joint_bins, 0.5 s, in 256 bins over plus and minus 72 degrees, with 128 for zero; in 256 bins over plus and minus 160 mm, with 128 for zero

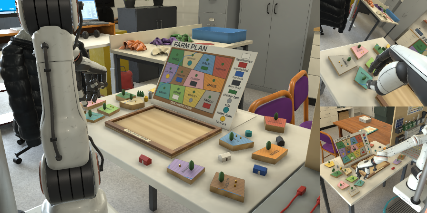R joints -67 -7 120 -50 45 50, 335 454 892, 7 5 -100, 86 50 8, 23, tips 21 44 177, 34 89 178, 9 89 178, -14 57 94, -30 55 85. Torso joints 315. Base. Camera -162 -589 1284, 59 72 -35, 77 -64 -1

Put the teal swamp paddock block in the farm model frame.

116 145 110 103 176 164 43 128 128 128 128 128 128 128 128 128 128 128 128 128 128 128 128 128 128 128
